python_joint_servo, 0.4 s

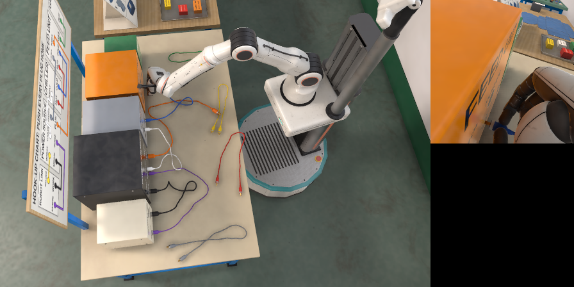R joints 15 50 86 129 -49 -22, 724 -319 43, 35 -10 -93, -24 -97 1, 0, tips 25 51 155, 26 79 157, 9 64 89, -14 61 79, -31 59 72. Torso joints 584. Base. Camera 763 695 1683, -15 -35 -93, -94 33 3
arm.servo_j([0.265, 0.881, 1.502, 2.244, -0.857, -0.377])
arm.gripper.move(0.000)
arm.move_thumb(0.025, 0.051, 0.155)
arm.move_index(0.026, 0.079, 0.157)
arm.move_middle(0.009, 0.064, 0.089)
arm.move_ring(-0.014, 0.061, 0.079)
arm.move_little(-0.031, 0.059, 0.072)
torso.move(0.584)
base.move(0.000, 0.000, 0.000)

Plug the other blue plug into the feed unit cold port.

arm.servo_j([0.261, 0.908, 1.447, 2.277, -0.875, -0.404])
arm.move_thumb(0.029, 0.071, 0.144)
arm.move_index(0.030, 0.061, 0.146)
arm.move_ring(-0.015, 0.062, 0.079)
arm.move_little(-0.031, 0.060, 0.071)
